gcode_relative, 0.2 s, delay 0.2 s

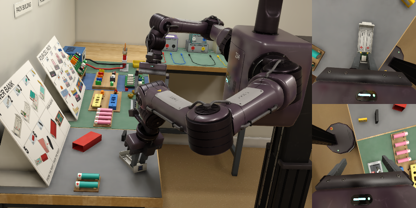R 372 -317 132, 5 29 -96, 99 -16 0, 110. L 425 68 25, 15 -28 -95, -89 -46 0, 20. Base. Camera 479 1108 639, -9 -93 -36, -100 6 7

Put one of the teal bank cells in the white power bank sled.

T2 G91 G1 X9.7 Y7.5 Z13.8 A-0.1 B0.1 C-2.0 S60.5
